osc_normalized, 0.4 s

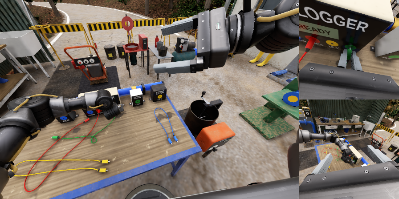R 389 -77 546, 41 87 -28, 87 -29 39, 110. L 646 163 61, 70 12 -70, 18 -98 0, 13. Base. Head -7 45. Camera 130 -11 640, 70 -9 -71, -13 -99 0

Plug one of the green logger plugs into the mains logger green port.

[0.000, 0.000, 0.000, 0.000, 0.000, 0.000, -1.00, 0.003, -0.027, 0.003, 0.000, 0.000, 0.000, 0.99, 0.000, 0.000, 0.000, 0.000, 0.000]
